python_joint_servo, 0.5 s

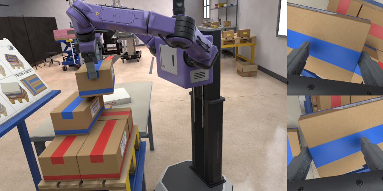R joints 140 12 58 80 -8 -80 89, 511 39 405, 10 33 -94, 26 90 35, 94. L joints 125 38 70 67 -4 -121 56, 559 209 406, -10 -34 -94, 26 90 -35, 94. Torso joints 711. Base. Camera 675 1087 565, -32 -89 -32, -93 36 -9
right.servo_j([2.451, 0.206, 1.016, 1.389, -0.141, -1.395, 1.545])
right.gripper.move(0.094)
left.servo_j([2.175, 0.660, 1.221, 1.169, -0.065, -2.120, 0.984])
left.gripper.move(0.094)
torso.move(0.711)
base.move(0.000, 0.000, 0.000)

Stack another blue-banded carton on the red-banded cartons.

right.servo_j([2.530, -0.038, 1.036, 1.335, -0.114, -1.240, 1.789])
left.servo_j([2.186, 0.782, 1.199, 1.138, 0.073, -2.349, 0.851])
